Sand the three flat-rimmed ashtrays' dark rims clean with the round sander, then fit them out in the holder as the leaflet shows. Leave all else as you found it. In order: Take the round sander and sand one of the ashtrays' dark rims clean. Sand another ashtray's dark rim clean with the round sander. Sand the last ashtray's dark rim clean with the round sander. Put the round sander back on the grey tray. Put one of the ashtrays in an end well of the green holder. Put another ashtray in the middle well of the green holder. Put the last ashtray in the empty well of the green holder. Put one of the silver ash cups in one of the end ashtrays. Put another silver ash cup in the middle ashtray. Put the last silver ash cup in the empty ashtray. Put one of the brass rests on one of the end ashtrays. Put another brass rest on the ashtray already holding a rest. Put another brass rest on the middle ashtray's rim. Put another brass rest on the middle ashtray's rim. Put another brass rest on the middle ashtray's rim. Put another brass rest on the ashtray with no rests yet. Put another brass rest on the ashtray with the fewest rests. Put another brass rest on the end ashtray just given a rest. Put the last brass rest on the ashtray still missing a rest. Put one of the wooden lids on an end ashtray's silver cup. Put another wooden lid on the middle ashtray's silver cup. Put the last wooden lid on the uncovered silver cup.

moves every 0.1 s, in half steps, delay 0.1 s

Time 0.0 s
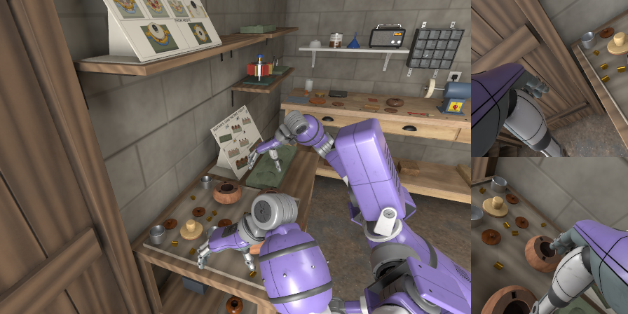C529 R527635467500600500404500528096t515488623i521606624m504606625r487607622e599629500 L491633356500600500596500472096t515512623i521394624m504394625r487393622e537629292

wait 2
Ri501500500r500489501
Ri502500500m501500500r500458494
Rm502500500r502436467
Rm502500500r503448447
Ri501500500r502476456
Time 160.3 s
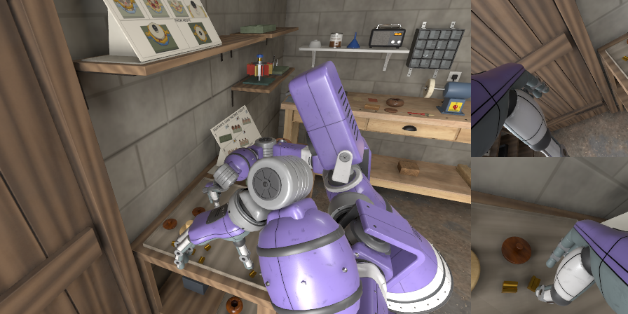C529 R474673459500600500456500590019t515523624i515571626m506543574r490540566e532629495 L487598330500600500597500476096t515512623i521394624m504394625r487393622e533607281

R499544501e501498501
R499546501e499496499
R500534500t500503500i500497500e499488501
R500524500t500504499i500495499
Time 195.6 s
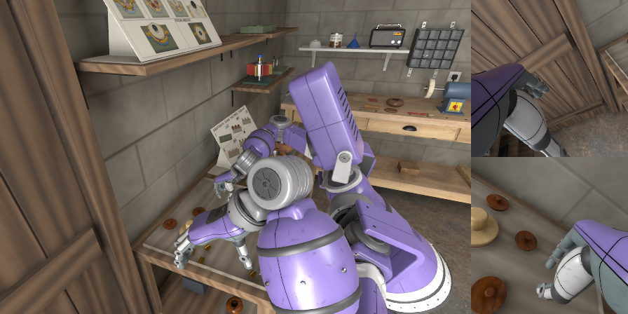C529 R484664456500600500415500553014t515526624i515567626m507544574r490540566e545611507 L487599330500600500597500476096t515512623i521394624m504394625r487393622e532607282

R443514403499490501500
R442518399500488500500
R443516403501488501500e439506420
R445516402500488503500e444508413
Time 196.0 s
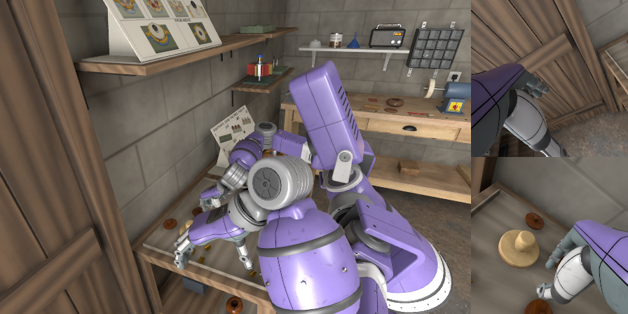C529 R472668436501600500411501546014t515526624i515567626m507544574r490540566e528612491 L487599330500600500597500476096t515512623i521394624m504394625r487393622e533607281

R447516405499490501500e453508414
R454516412499490501500
R463514428500492503500
R475510450500494503500
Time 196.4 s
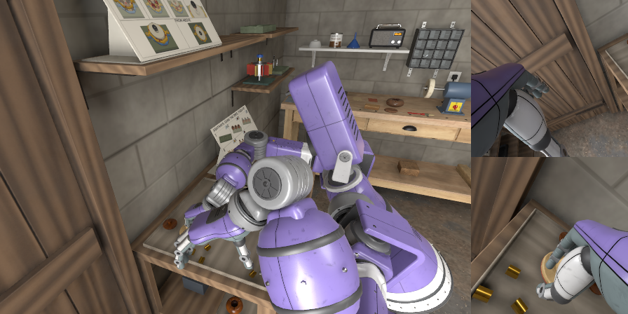C529 R461671415501600500408501539014t515526624i515567626m507544574r490540566e517614473 L487598330500600500597500476096t515512623i521394624m504394625r487393622e533607281

R486506475
hold
hold
hold
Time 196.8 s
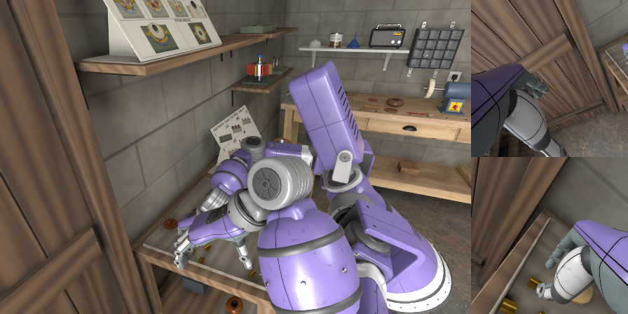C529 R457673408500600500407500537014t515526624i515567626m507544574r490540566e515616466 L487598330500600500597500476096t515512623i521394624m504394625r487393622e533607281

R499522501
R499542501
R500546500
R500534500t500502500i500497500e499514496
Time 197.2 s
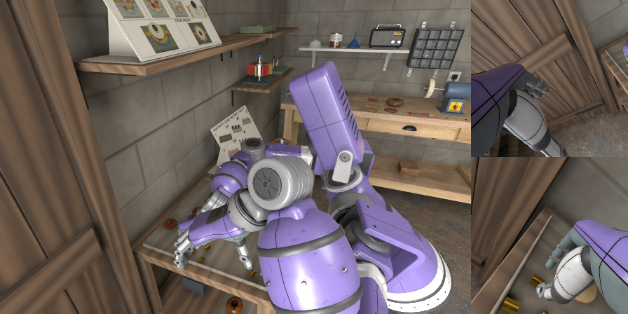C529 R457677409500600500407500537014t515526624i515567626m507544574r490540566e515618466 L487598330500600500597500476096t515512623i521394624m504394625r487393622e533607281

R500524500t500503500i500496499m500500499e499506496
R500518500t501508499i501492498m500500497r500500498
Rt500501500i500498500m499500500r500501500
Rt500503499i500496499m499500500r500500499
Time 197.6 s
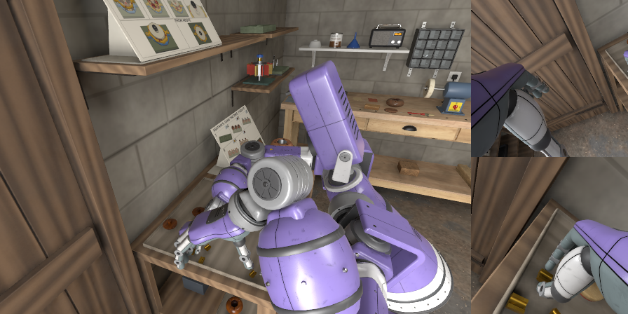C529 R457682409499600500407499537011t515528624i516564625m507544574r490540566e515621466 L487598330500600500597500476096t515512623i521394624m504394625r487393622e533607281

Rt499498501i499503501m500500502r500500501
Rt500503500i500498500m500500501
Rt500499501i500501501
Rt500505500i500496500
Ri500496500
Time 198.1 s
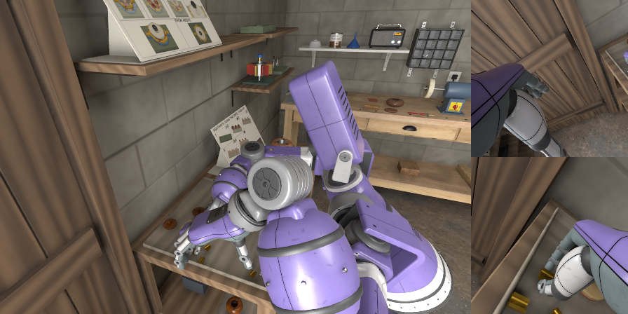C529 R457683409499600500407499537006t515532624i516562625m506544574r490540566e515621466 L487598330500600500597500476096t515512623i521394624m504394625r487393622e533607281

Rt500505500i500495500
Rt500502499i500498499
Rt500507498i501494498m500500498r500500499
Rt501511496i502490496m500500497r500500497
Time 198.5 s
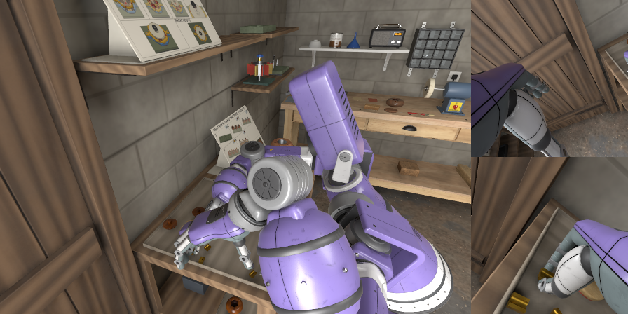C529 R457683409499600500407499537004t515533625i515560626m506544574r490540566e515621466 L487598330500600500597500476096t515512623i521394624m504394625r487393622e533607281

Rt501512496i502489496
Ri502489496m500500497r500500497
Rm500500497r500500497
Rm500500497
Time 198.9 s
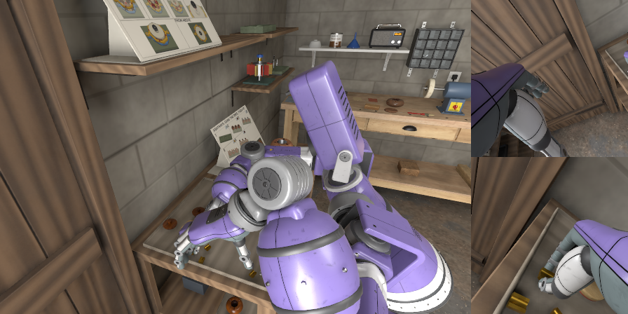C529 R457683409499600500407499537003t515534624i516559625m506544572r490540563e515621466 L487598330500600500597500476096t515512623i521394624m504394625r487393622e533607281

Rm500500497r500500497
R500490500
R501474501m500500497r500501497
R503466503
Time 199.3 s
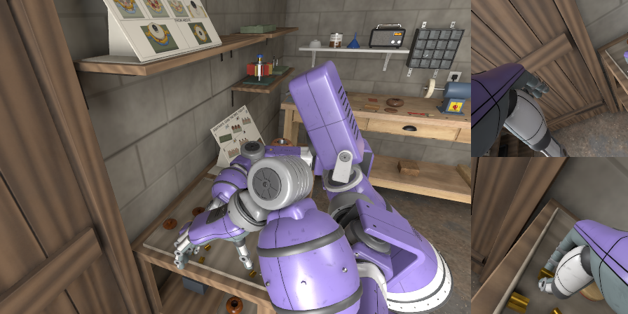C529 R457682409499600500407499537003t515534624i516559625m506544568r490540559e515621466 L487598330500600500597500476096t515512623i521394624m504394625r487393622e533607281

R505474509499502499500m500500497r500501498
R517480531499506499500
R533476561500510500500m500501497r500501499e520482555
R547472586500514500500e531476574
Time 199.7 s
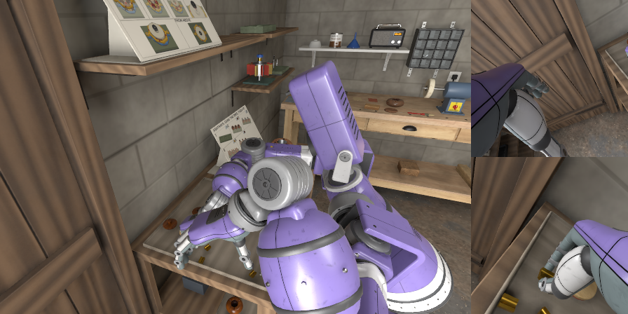C529 R459677411500600500408500539003t515534624i516559625m506544565r490542557e516618469 L487599330500600500597500476096t515512623i521394624m504394625r487393622e533607281

R553474595501516499500e541478582
R555476598501518499500e548482583
R554482597500518497500e553486581
R555484598500518497500
